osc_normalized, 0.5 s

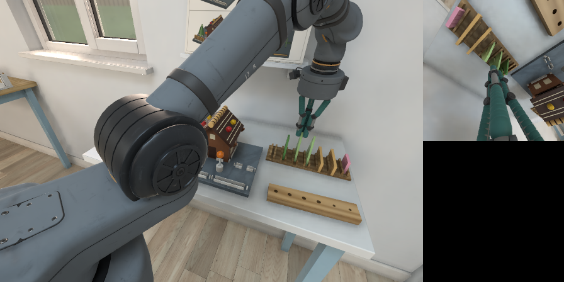R 648 -293 928, 10 -1 -99, -99 1 -10, 8. Base. Camera 48 -207 1248, 77 29 -56, 36 -93 1

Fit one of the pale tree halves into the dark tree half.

[-0.149, 0.081, 0.462, 0.000, 0.000, 0.000, 0.89, 0.000, 0.000, 0.000]
